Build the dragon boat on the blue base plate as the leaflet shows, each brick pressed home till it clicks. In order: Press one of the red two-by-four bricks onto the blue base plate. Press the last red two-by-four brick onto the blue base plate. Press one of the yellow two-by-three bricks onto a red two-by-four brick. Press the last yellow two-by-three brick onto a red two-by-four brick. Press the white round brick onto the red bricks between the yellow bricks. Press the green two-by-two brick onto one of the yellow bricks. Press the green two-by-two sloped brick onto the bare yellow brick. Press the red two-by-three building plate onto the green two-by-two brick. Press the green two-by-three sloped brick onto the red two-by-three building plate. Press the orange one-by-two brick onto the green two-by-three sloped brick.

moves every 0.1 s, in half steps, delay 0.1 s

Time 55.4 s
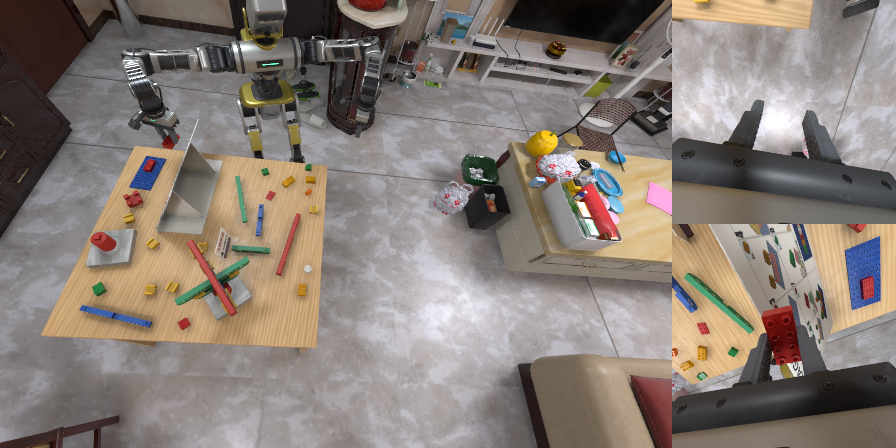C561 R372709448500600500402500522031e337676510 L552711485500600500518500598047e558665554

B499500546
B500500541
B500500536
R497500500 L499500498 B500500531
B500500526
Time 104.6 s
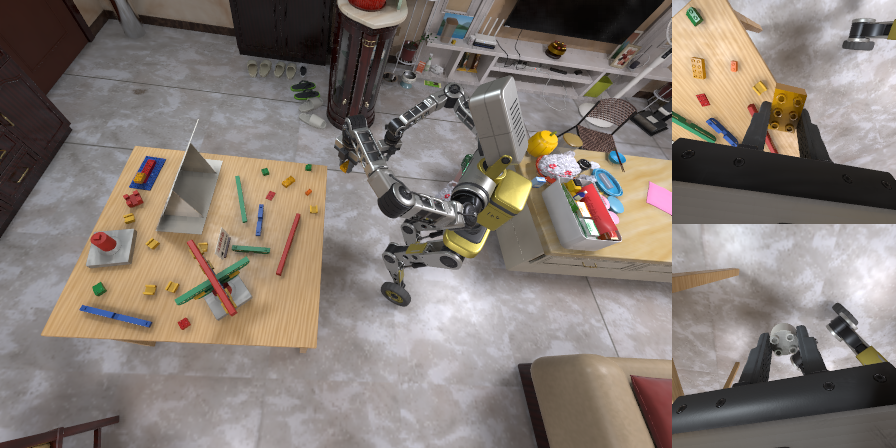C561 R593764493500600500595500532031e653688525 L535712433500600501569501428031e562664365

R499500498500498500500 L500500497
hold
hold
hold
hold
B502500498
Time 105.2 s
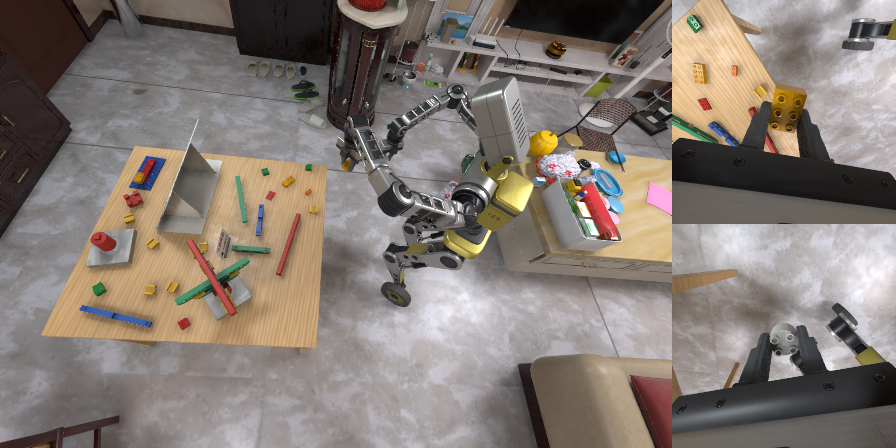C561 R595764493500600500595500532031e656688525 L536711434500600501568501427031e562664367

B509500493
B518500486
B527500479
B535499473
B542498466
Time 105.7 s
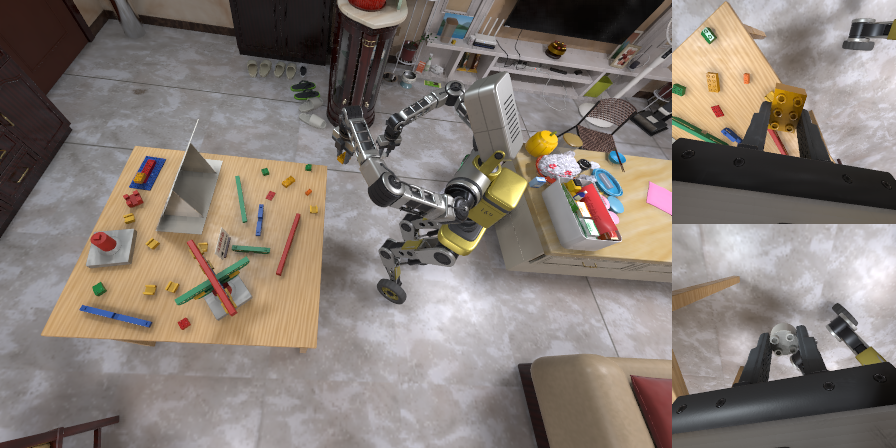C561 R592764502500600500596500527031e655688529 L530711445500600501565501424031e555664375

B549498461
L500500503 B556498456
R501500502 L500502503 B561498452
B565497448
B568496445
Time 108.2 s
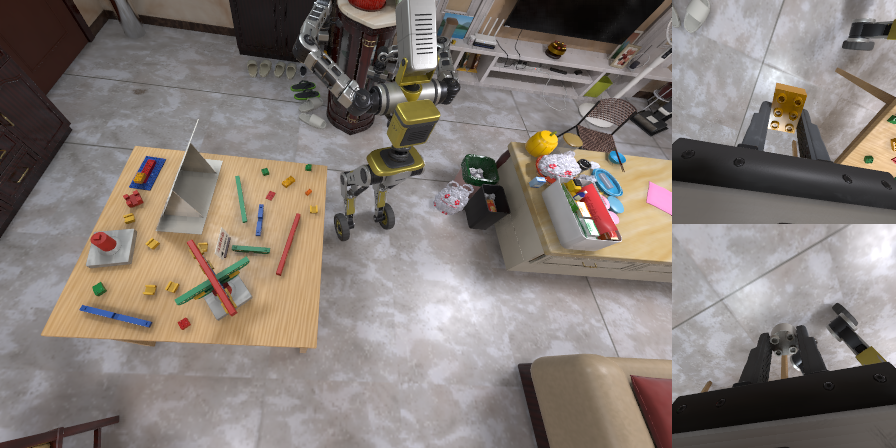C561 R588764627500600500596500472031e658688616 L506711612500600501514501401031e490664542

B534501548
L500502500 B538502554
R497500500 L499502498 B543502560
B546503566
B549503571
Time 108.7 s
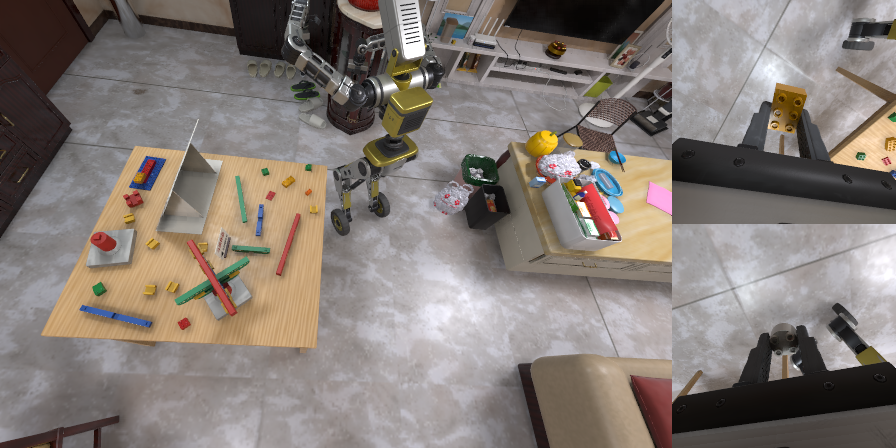C561 R558764639500600500600500491031e631688641 L480711609500600501534501406031e479664537

L499500498 B552504575
B555504578
B557504581
B558504583
R499500498 B559505584
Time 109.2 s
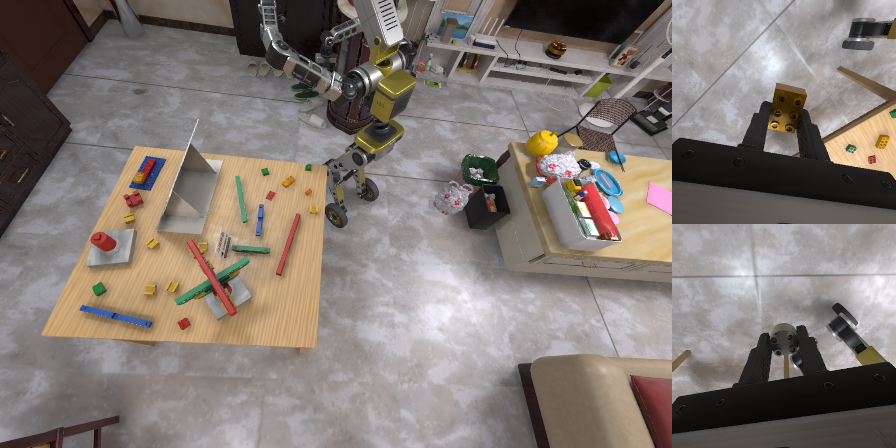C561 R511764647500600500598500520031e582688668 L446712595500600501559501419031e465664526

B560505585
B560505585
B559504584
B557504582
B555504580
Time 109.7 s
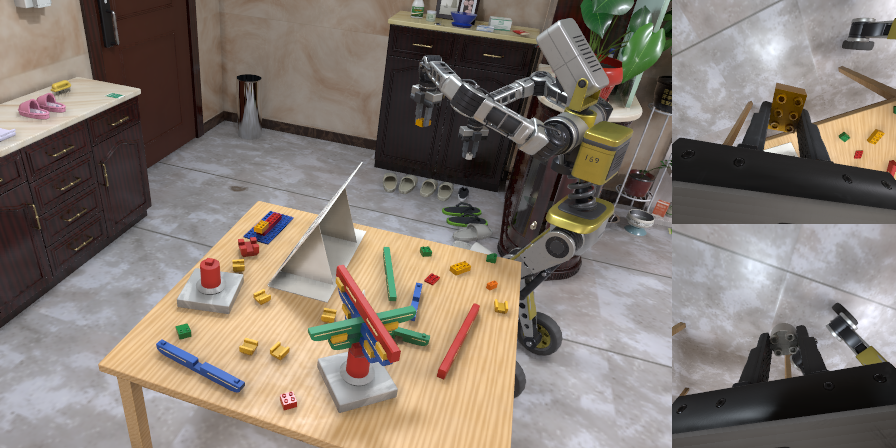C531 R652725771500600500597500524031e722648796 L588672717500600501562501421031e610624649

B554504577
B551504573
B548503569
B544503564
R502500501 B540502558
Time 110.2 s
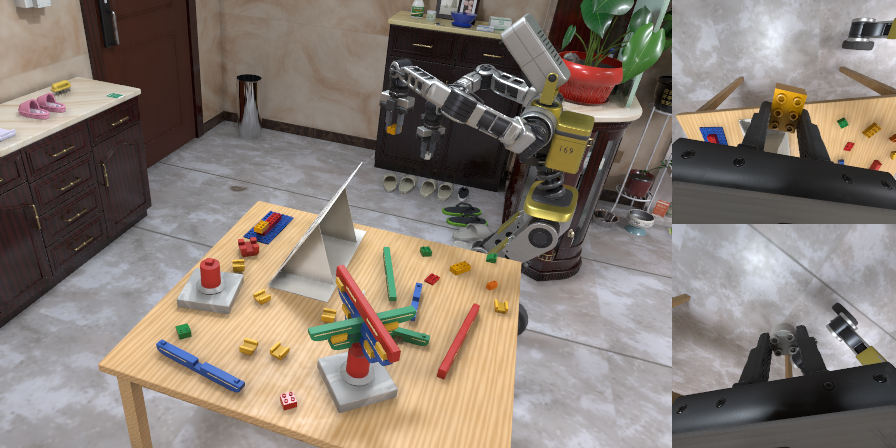C531 R608725764500600500587500549031e667648806 L561672694500600501581501441031e600624635

B536502551
B532501544
L501498503 B527501537
B521500530
R502498501 B515500523
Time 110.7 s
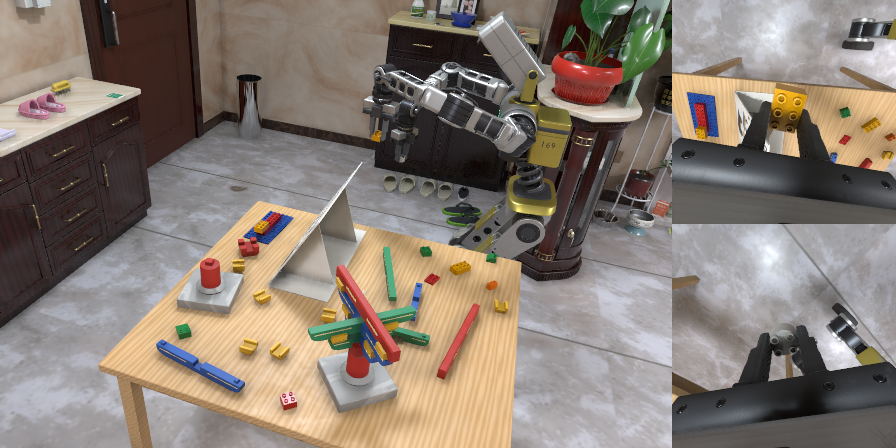C531 R581725753500600500578500563031e630648805 L547672677500600501590501456031e596624624

B510500515
L502500501 B505500507
R502500501 B506500502
B515500500
B529500499
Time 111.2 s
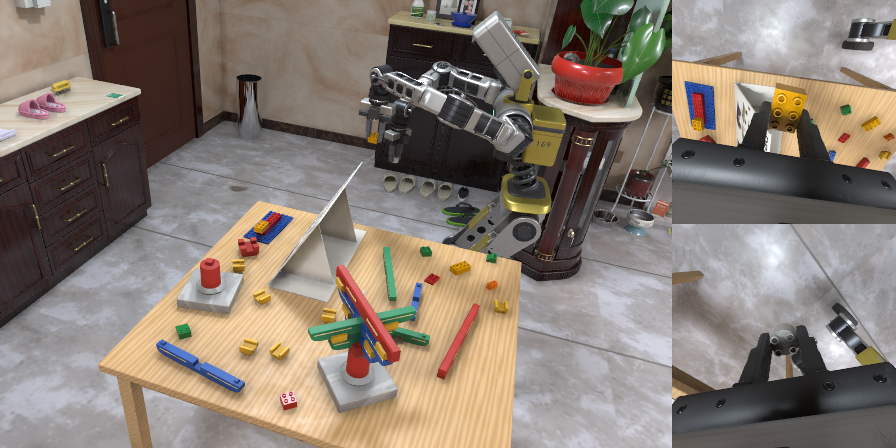C531 R576724751500600500575500566031e620648804 L544672674499600501591501459031e594624621

B541500500
B551500500
B559500500
B563500500
B565500500
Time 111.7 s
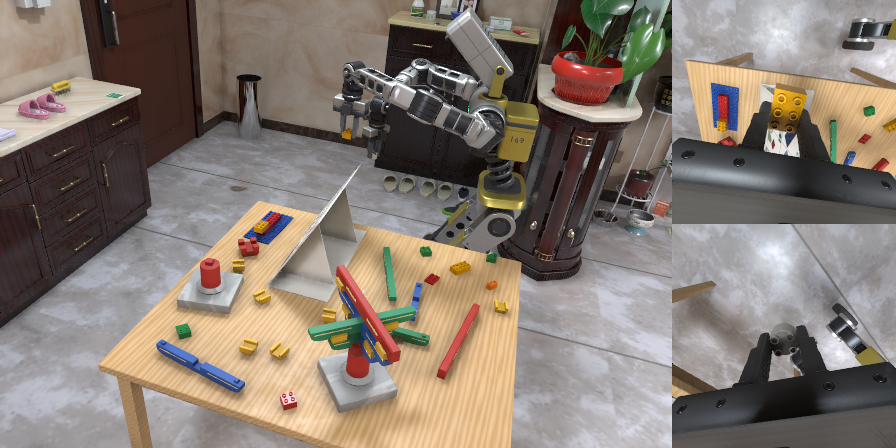C531 R551724757500600500575500566031e599648809 L519672680499600501591501459031e573624627

B563500500
B559500500
B553500500
B544500499
B533500499
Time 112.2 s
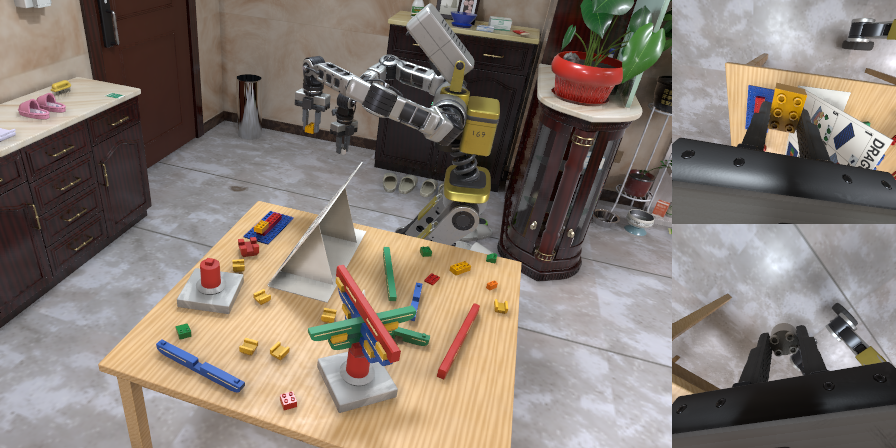C531 R520725765500600500575500566031e567648817 L488672688500600501591501459031e541624635

B520500500
hold
hold
hold
hold
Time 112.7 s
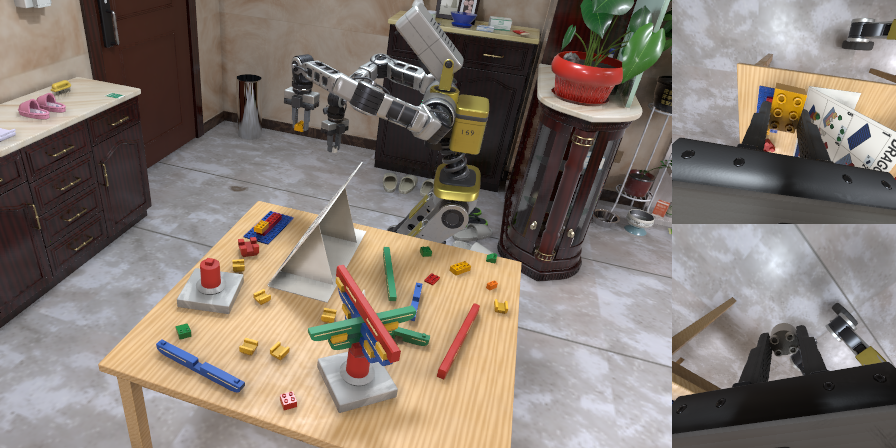C531 R514724767500600500575500566031e558648819 L482672689499600501591501459031e532624637

hold
hold
L499502497
L494520491
L489540483
L483566472500498500500
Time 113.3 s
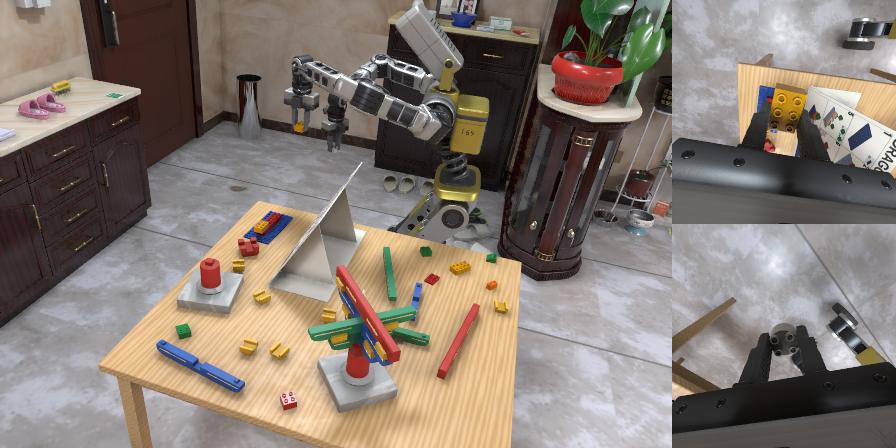C531 R514724767500600500575500566031e558648819 L481673689499600501591501459031e532625637

L475586462
L473596458
L473598458500498500500e494538487
L473596458e493536493
L471596457e492540494
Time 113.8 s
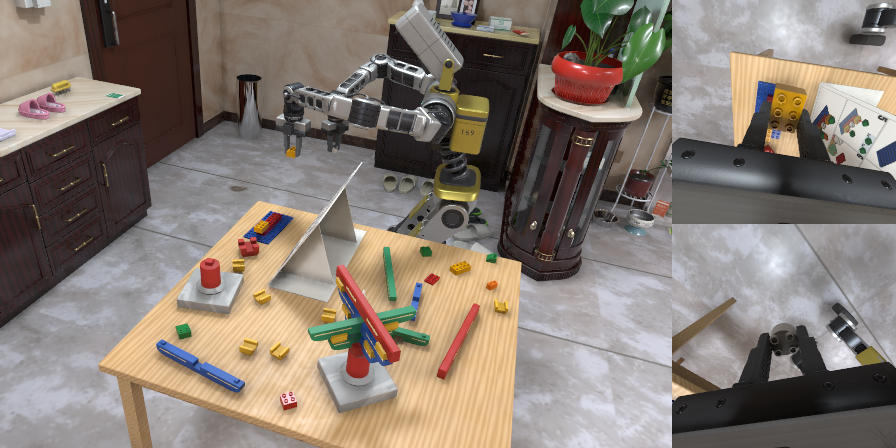C531 R514725767500600500575500566031e558648819 L475696679500600501592500460031e530635632

L471598457500498500500e491542499
L473598458
L473596458499498502500
L474594459
L477586466
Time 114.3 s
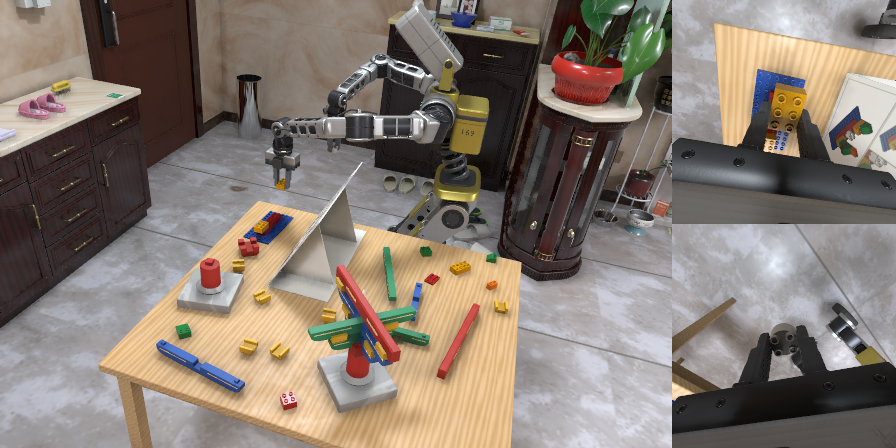C531 R514725767500600500575500566031e558648819 L468722668500600500592500462031e528647633

L480576472
L489560483
L497546493e491520513
L498524499
hold
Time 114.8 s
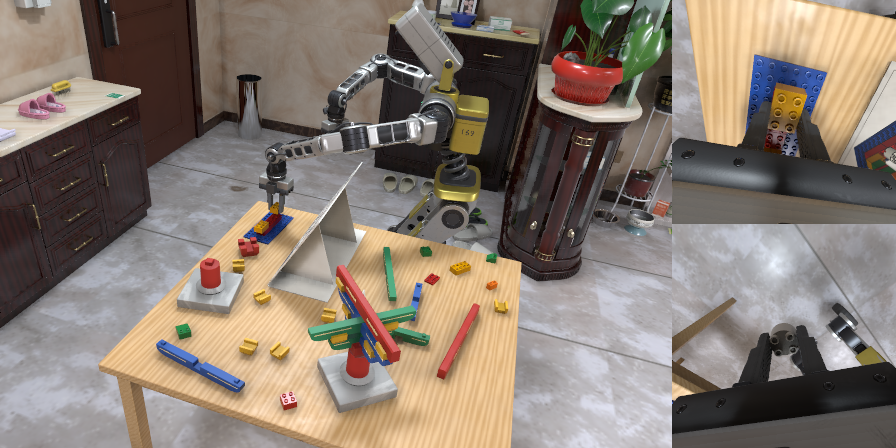C531 R514724767500600500575500566031e558648819 L464740662500600500592500462031e525657636

hold
hold
hold
L500504500499498497500
L500510500
hold
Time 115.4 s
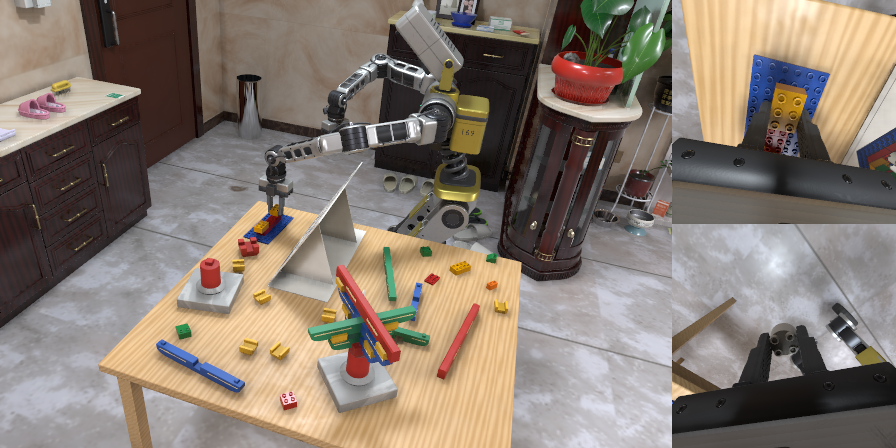C531 R514725767500600500575500566031e558648819 L464742662501600500593499463031e525657637

L500504500
hold
L502502501
L501502503
hold
hold
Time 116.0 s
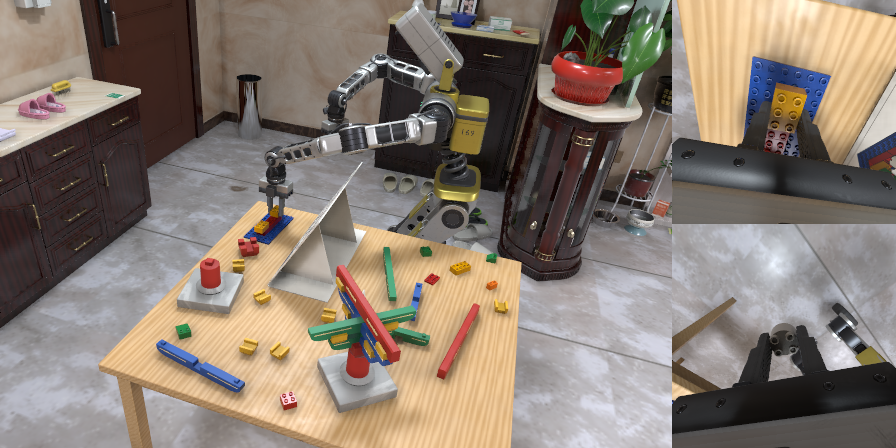C531 R514724767500600500575500566031e558648819 L464743662501600500593499463031e524658638

L499502497
L499508497
L501514498
L500518500
L500520500
L501516498
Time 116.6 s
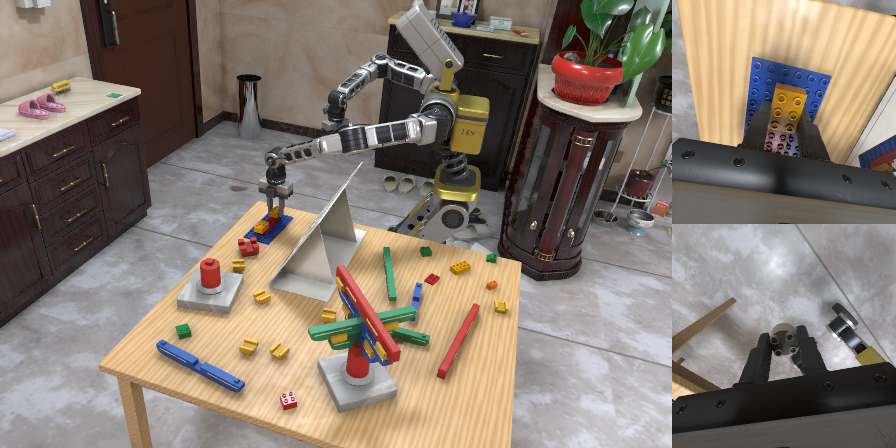C531 R514724767500600500575500566031e558648819 L464744662500600500593500463031e524659638

hold
L501508498
L501502498
hold
hold
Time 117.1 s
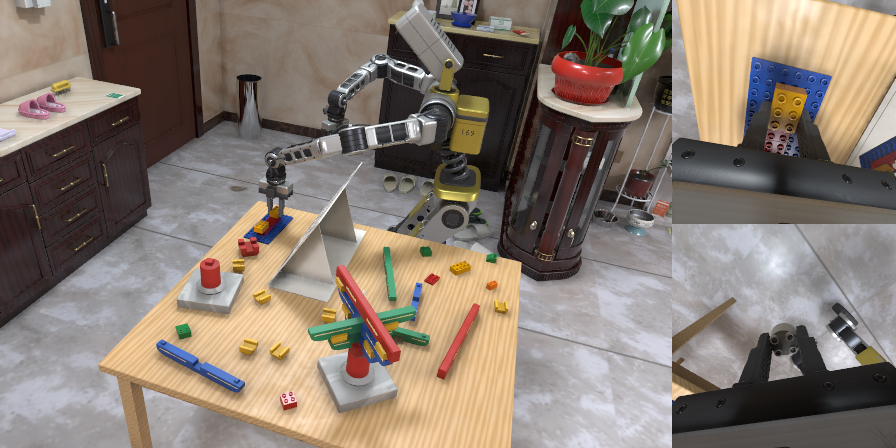C531 R514725767500600500575500566031e558648819 L463744662500600500593500463031e525659638

L500500500500500500517
hold
hold
hold
R501498503 L500498500
R507488519500498500500 L500482500
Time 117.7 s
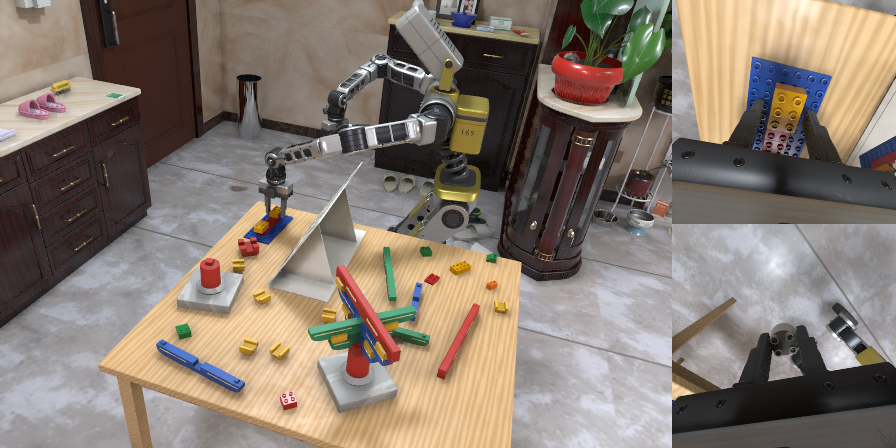C531 R514724767500600500575500566031e558648819 L464744662500600500593500463048e525659638

R512476539 L502458501500502500500
R520460564500496500500 L509432508500512500500
R525450582500494500500 L515414517500524500500e512450479
R527444593500494500500 L519404522500532500500
R529442594501494498500 L521402523500534500500
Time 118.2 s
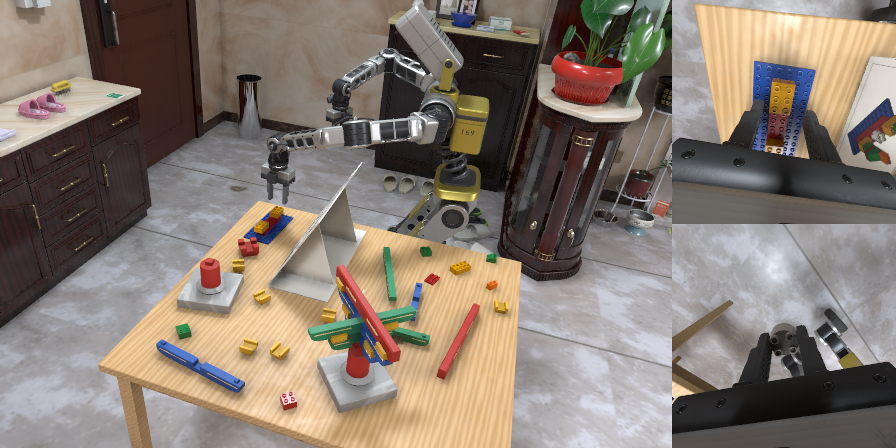C531 R518715782499600500573501569031e567644829 L466728664500600500588500452048e526652634

R527442593501494498500 L522402522499536497500
R527444593501494498500 L521402523499536497500
R529444594500494500500 L522402524500536500500e514454493
R529442594500494500500 L522402524500534500500
R527442593500494500500 L522402524500534500500
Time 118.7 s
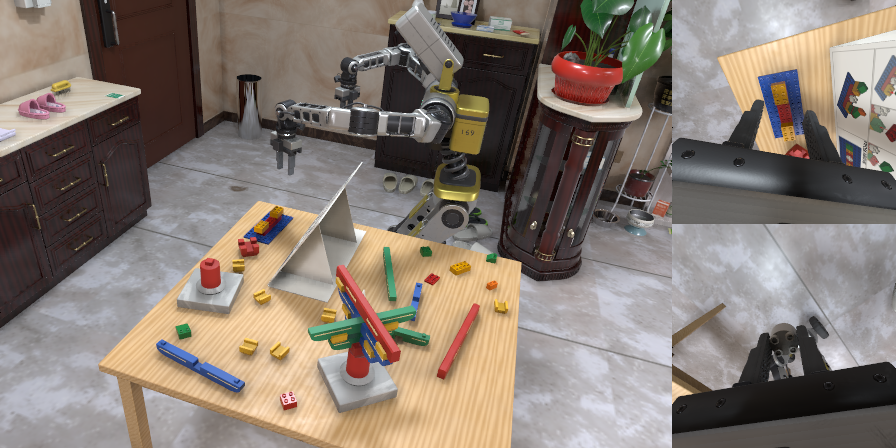C531 R526700807499600500569501573031e586641842 L471702670500600500567500426048e530640630

R526444594501494498500 L519404525501536498500
R528444595501494498500e550492514 L521404523501536498500
R527442593501494498500e550490512 L522410522498532499500
R527442593500494500500 L518430517498524499500
R527444593500494500500 L510452514500518500500
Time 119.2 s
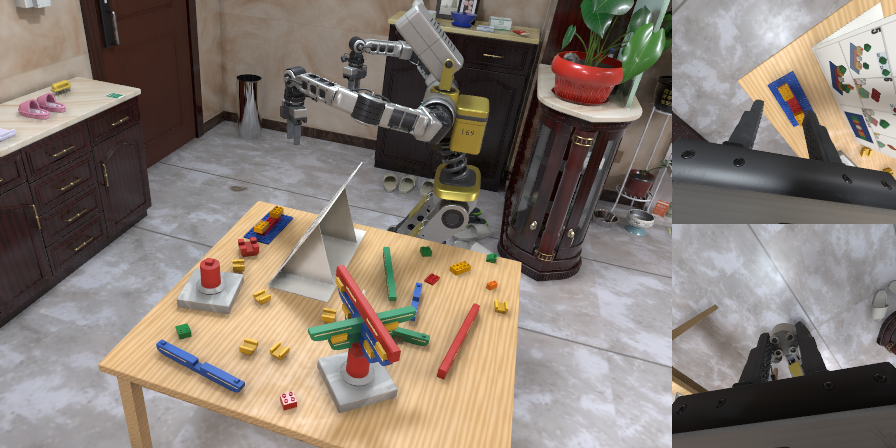C531 R533684831500600499565501576031e602639848 L477677676500600500541500409048e533631631

R527444593503494499500 L503476507
R526446587503494499500
R520456571
R514472550500496500500
R507486526
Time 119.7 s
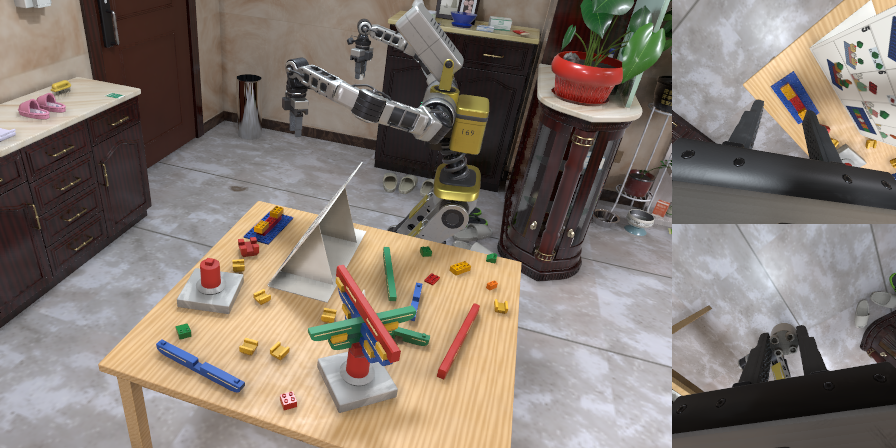C531 R540671853500600499561501579031e608639849 L478672678500600500536500407048e533628632

hold
hold
hold
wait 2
R499500497
hold
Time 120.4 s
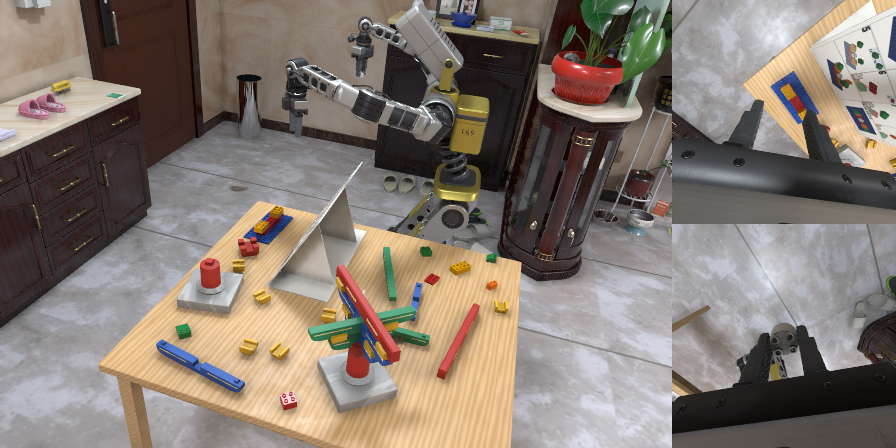C531 R541670855500600500560500580031e609638849 L478672678500600500536500407048e533628632

hold
hold
B495500505
B484500519
L504498498 B470499536
R503496495 B462498546
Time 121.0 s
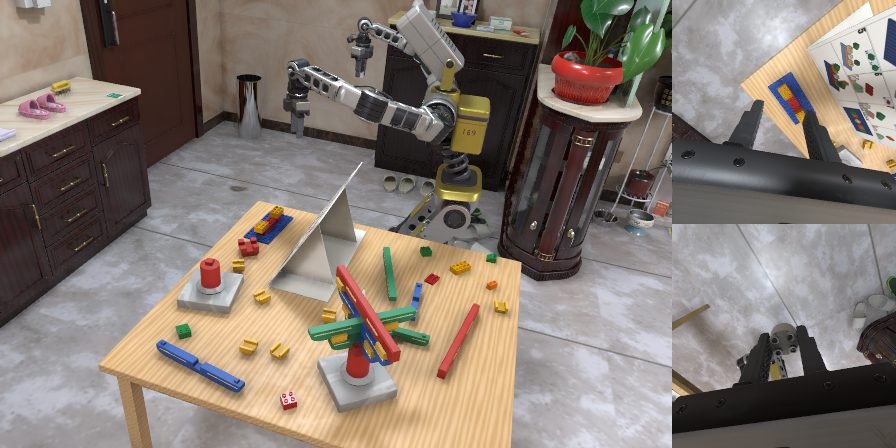C531 R540670853500600499558500581031e608638848 L481673674500600500538500408048e537628630

L505498496 B465499543
L500500500 B477500529
hold
R497504505 L494502506 B501499505
B503499509
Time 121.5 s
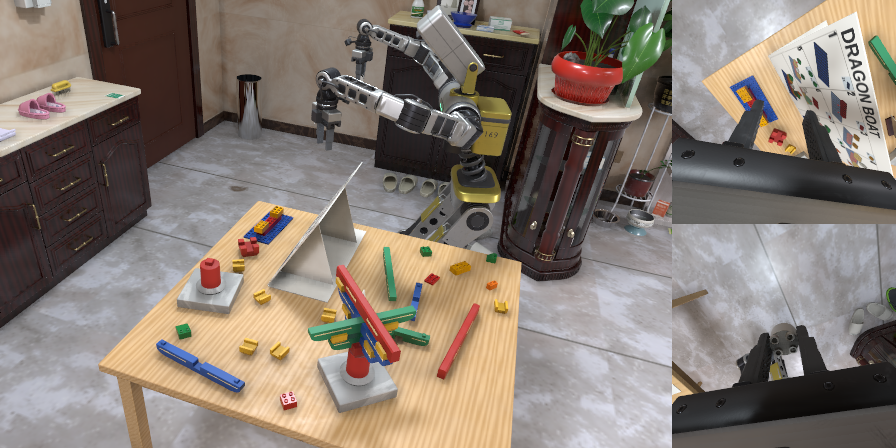C531 R539670839500600500548500588031e607638843 L503672654500600500549500413048e563628617

B502500518
R502498497 B501500525
R499498497 L501500496 B501500531
R498500499 B501500537
L501500498 B501501542
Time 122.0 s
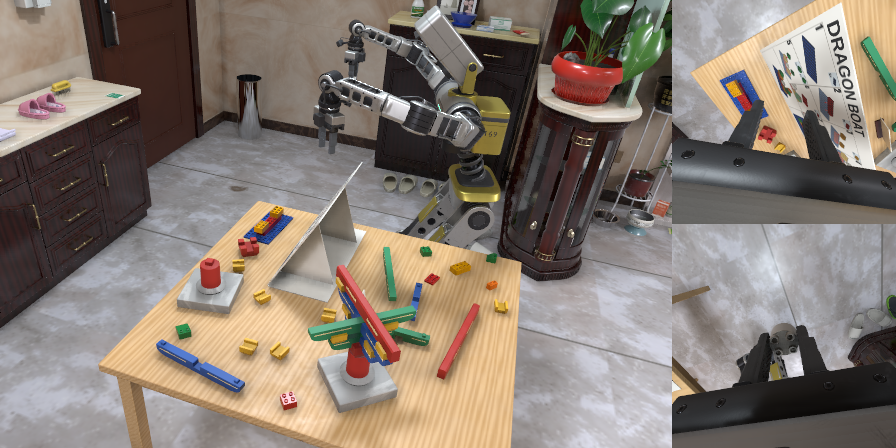C531 R529670833500600500542500591031e597638841 L506672646500600500555500417048e569628613

R499500497 B501500548
B502500553
B502500559
R498500499 B502500563
B502500567
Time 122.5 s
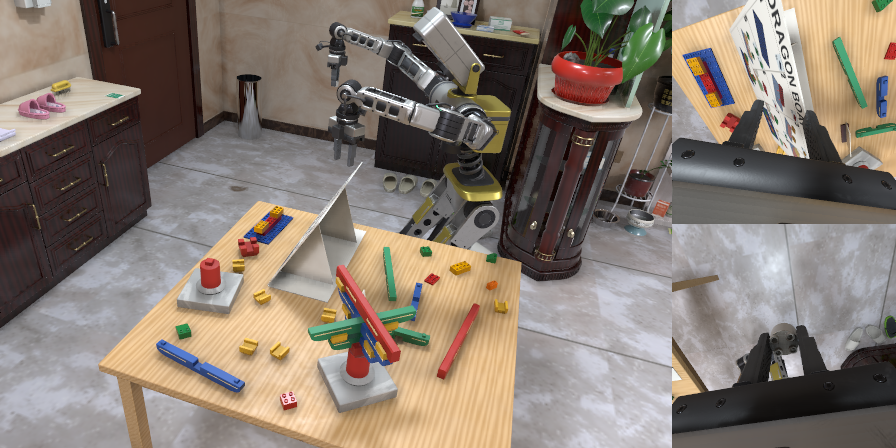C531 R509670812500600500524500597031e574638832 L520672624500600500570500428048e588628603

L501500498 B503500571
B503500575
B503500578
B503501581
R500500500 L502500501 B503501583
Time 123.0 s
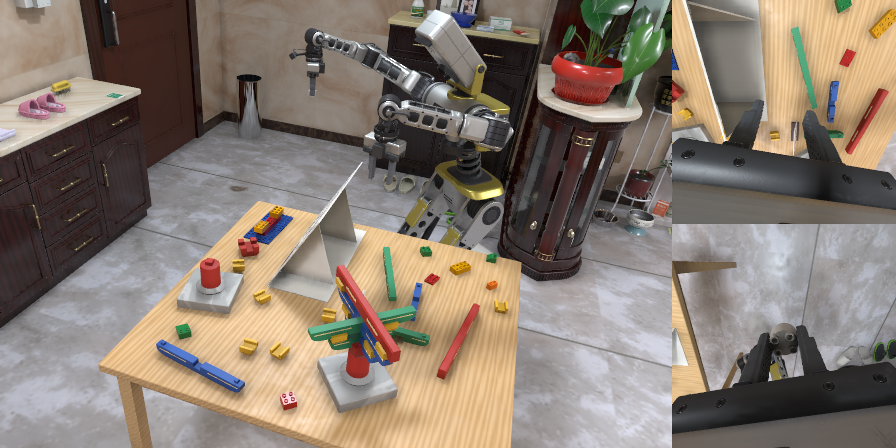C531 R487670775500600500498500600031e544638812 L548672597500600500586500449048e619628595

B503500584
B503500586
B503500587
B503500587
B503500586
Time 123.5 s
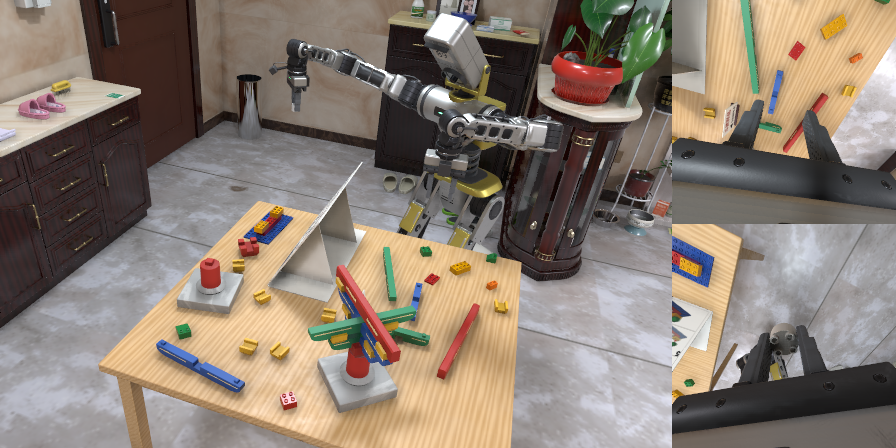C531 R474670726500600500467500594031e517638779 L588672576500600500598500479048e656629596

B503501586
B503501585
B503500583
B502500581
B502500578
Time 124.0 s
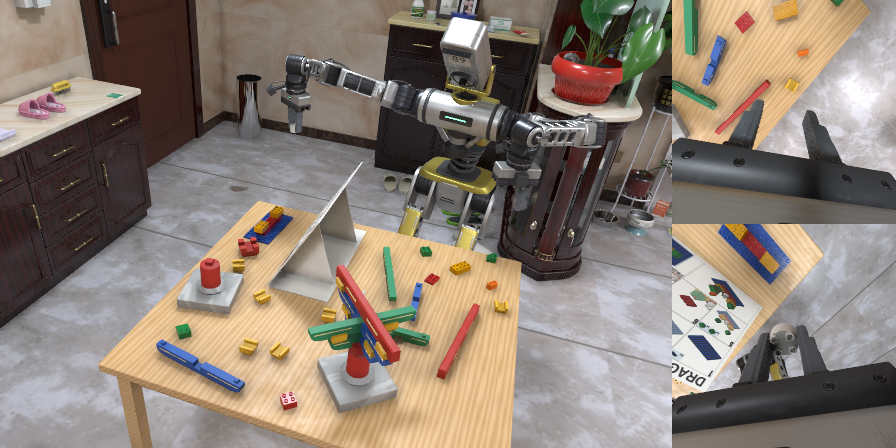C531 R478670675500600500439500579031e502638740 L633672568500600500599500510048e691629609

B503500575
B503500572
B502500568
B502500564
B502500559
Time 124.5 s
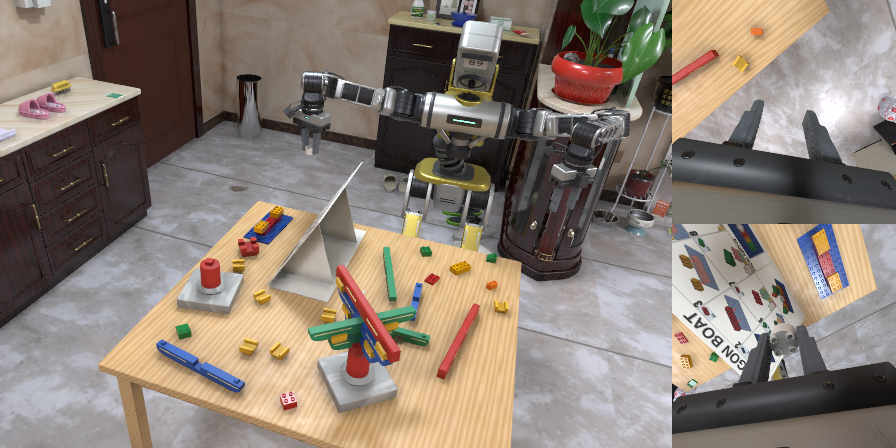C531 R494670635500600500420500560031e499638703 L672672574500600500593500537048e717629629

L498500499 B502500554
R499500502 B502500549
B502500543
B501501538
L498500499 B501501532
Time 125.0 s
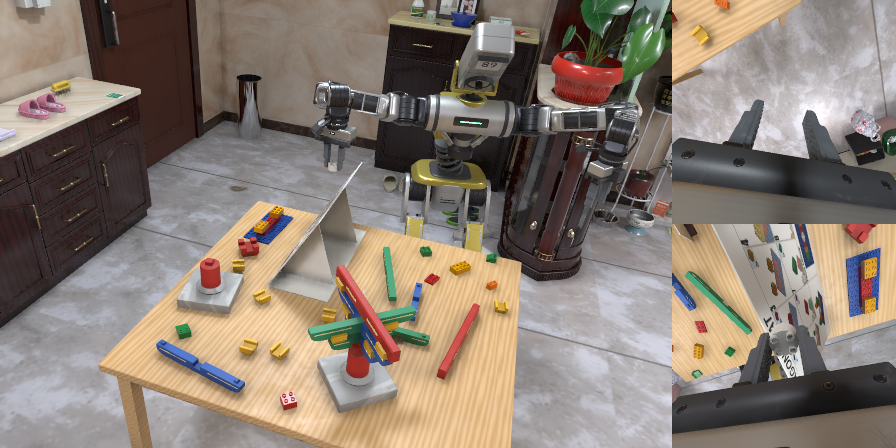C531 R511670609500600500410500543031e504638677 L698672584500600500584500554048e731629647

B501500525
B501499519
R497502501 B500500513
R498500503 L498500499
hold
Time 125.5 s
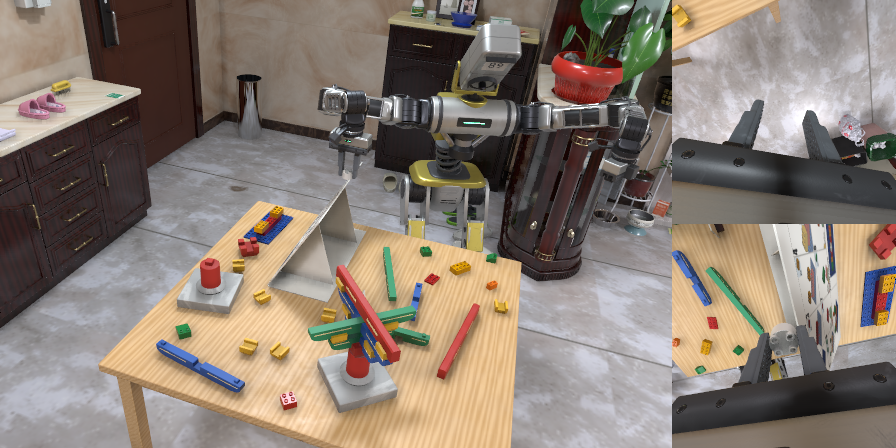C531 R521670599500600500406500535031e507638666 L709672590500600500579500561048e737628656

hold
hold
hold
R485506512
R466516526
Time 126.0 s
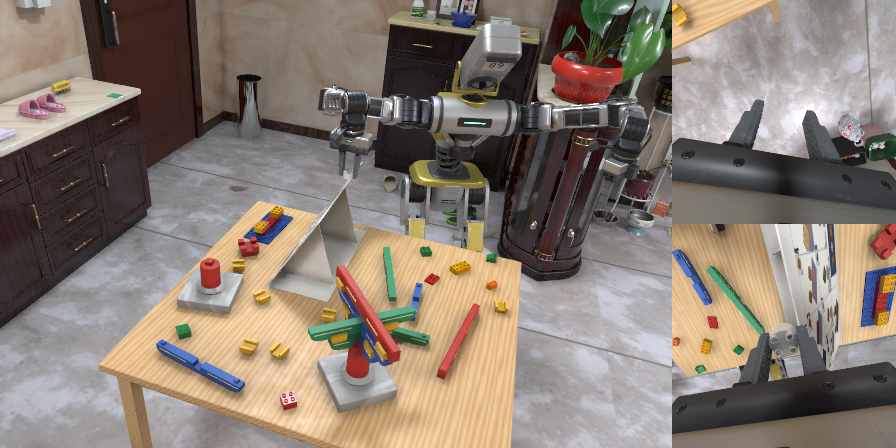C531 R521670600500600500406500535031e507639666 L709672590500600500579500562048e737628656

R445528543
R432540551
R429552556
R432562555502502501500
R435566555
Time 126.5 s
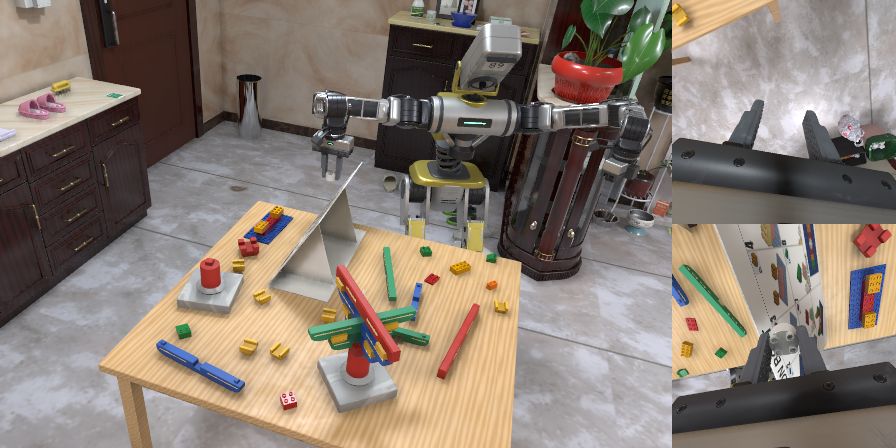C531 R507679610501600500406501535031e501647679 L709672590500600500579500562048e737628656

R436570553
R438572550
R441574549
R441574549
R442576550e503530550
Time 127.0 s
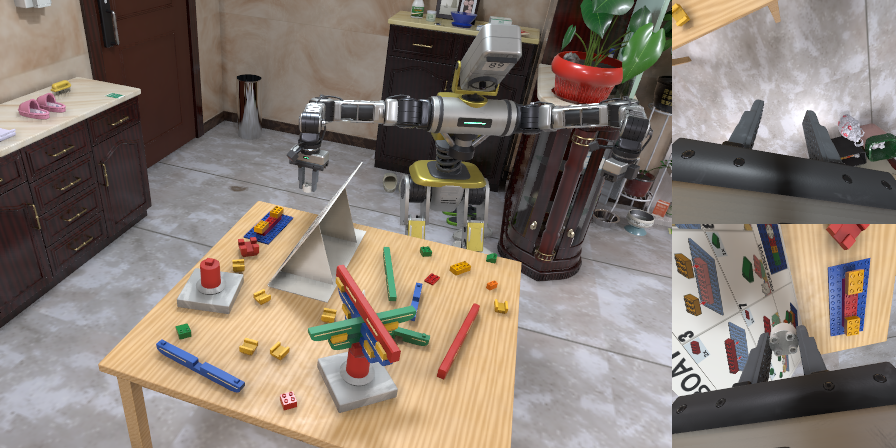C531 R490697624500600500406500535031e499656694 L709672590500600500579500562048e737628656

R442576548499502502500
R442576548
R442576550
R442574550
R441572549e504514519
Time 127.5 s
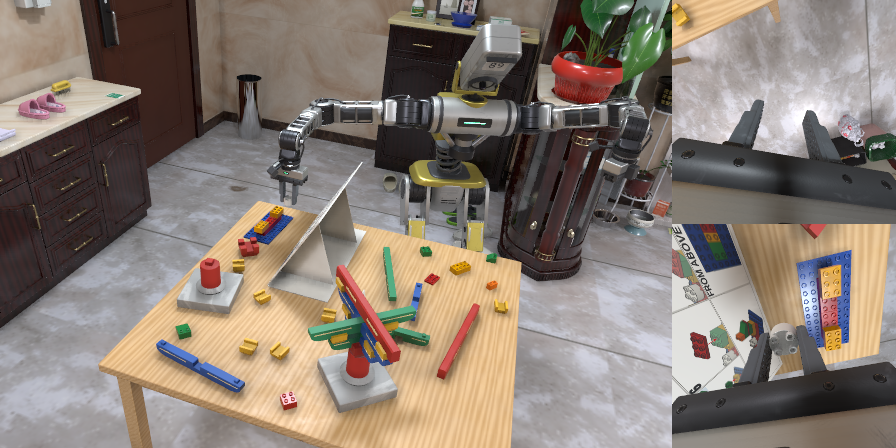C531 R475718638500600500407500536031e500662705 L709672590500600500579500562048e737629656

R439570548e504514512
R445564543
R455556535
R474548521
R490538508499502502500
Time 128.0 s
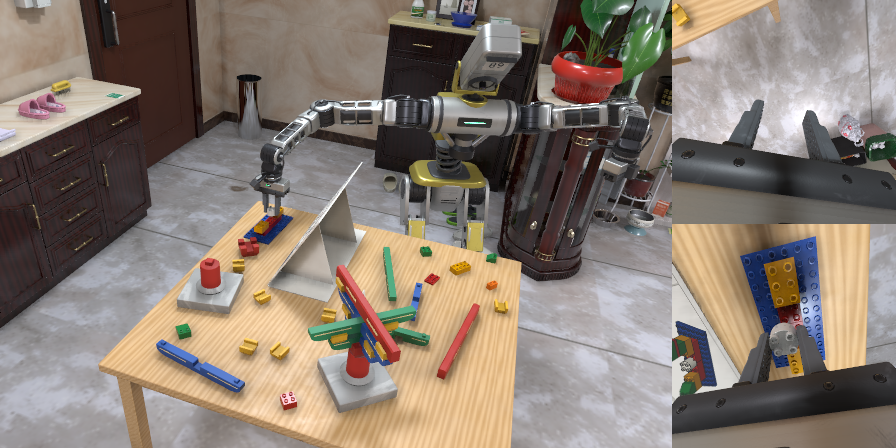C531 R460736650500600500407500536031e500664707 L709672590500600500579500562048e737628656

R499522502
R500508500
hold
hold
R500504500501500498500
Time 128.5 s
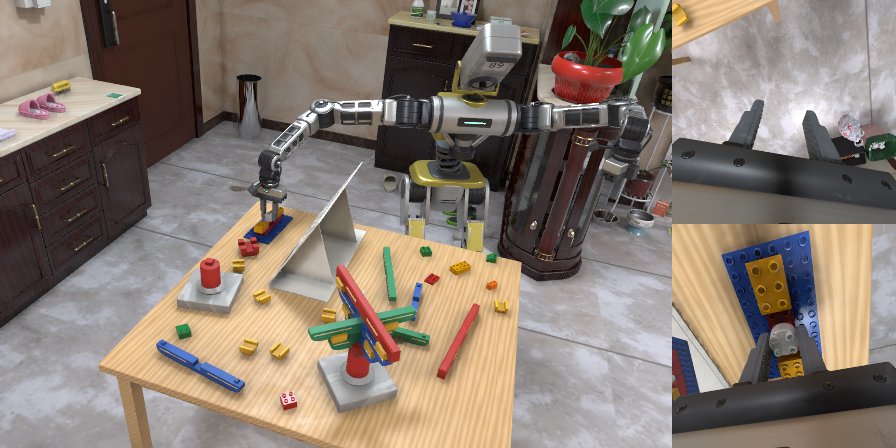C531 R459741651499600500407500537031e500664706 L709672590500600500579500562048e737628656

R498508499e498490489
R499506497e498488489
R501504498e499490494
Re499492497
R502502501
